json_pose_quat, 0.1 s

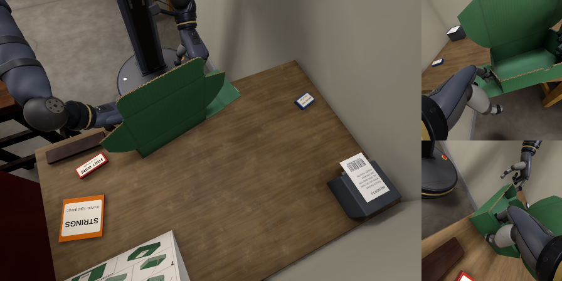R 603 -261 35, 22 8 -97, -36 93 0, 5, tips 16 34 125, 23 56 125, 6 52 124, -10 43 54, -22 42 51. L 510 -22 45, 12 -36 -92, -97 -23 -4, 68, tips 15 -5 125, 23 -88 125, 7 -88 126, -10 -40 66, -21 -39 59. Base. Camera 957 -207 631, -32 23 -92, 48 87 5
{"right": {"position": [0.603, -0.261, 0.035], "rotation": [0.118, -0.180, 0.976, 0.021], "gripper": 0.005, "thumb": [0.016, 0.034, 0.125], "index": [0.023, 0.056, 0.125], "middle": [0.006, 0.052, 0.124], "ring": [-0.010, 0.043, 0.054], "little": [-0.022, 0.042, 0.051]}, "left": {"position": [0.510, -0.022, 0.045], "rotation": [0.106, 0.767, -0.611, 0.163], "gripper": 0.068, "thumb": [0.015, -0.005, 0.125], "index": [0.023, -0.088, 0.125], "middle": [0.007, -0.088, 0.126], "ring": [-0.010, -0.040, 0.066], "little": [-0.021, -0.039, 0.059]}, "base": [0.000, 0.000, 0.000]}

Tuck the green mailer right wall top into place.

{"right": {"position": [0.601, -0.260, 0.026], "rotation": [0.110, -0.180, 0.977, 0.024], "gripper": 0.000, "thumb": [0.017, 0.053, 0.119], "index": [0.022, 0.050, 0.122], "middle": [0.005, 0.047, 0.122], "ring": [-0.010, 0.043, 0.057], "little": [-0.022, 0.042, 0.052]}, "left": {"position": [0.526, -0.035, 0.042], "rotation": [0.114, 0.754, -0.627, 0.160], "gripper": 0.060, "thumb": [0.015, -0.013, 0.125], "index": [0.023, -0.084, 0.125], "middle": [0.007, -0.084, 0.125], "ring": [-0.010, -0.040, 0.065]}, "base": [0.000, 0.000, -0.001]}
